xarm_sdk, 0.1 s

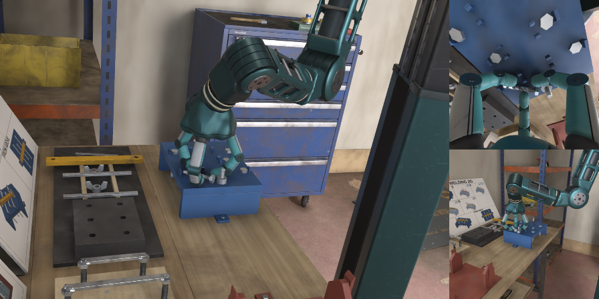R 305 259 60, 0 0 -100, -81 59 0, 28, tips 0 -22 136, 19 11 136, -19 11 136. Base. Camera 213 987 442, 7 -91 -40, -98 -14 13
arm.set_servo_cartesian([305.3, 259.2, 59.6, -180.0, 0.1, -125.9])
arm.set_gripper_position(162)
arm.move_thumb(0.0, -22.4, 136.1)
arm.move_index(19.5, 11.2, 136.1)
arm.move_middle(-19.3, 11.1, 136.1)
base.move(0.0, 0.0, 0.0)

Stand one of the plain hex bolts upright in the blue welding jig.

arm.set_servo_cartesian([305.3, 259.2, 57.6, -180.0, 0.1, -125.8])
arm.set_gripper_position(132)
arm.move_thumb(0.0, -18.9, 136.1)
arm.move_index(16.5, 9.7, 136.1)
arm.move_middle(-16.3, 9.7, 136.1)
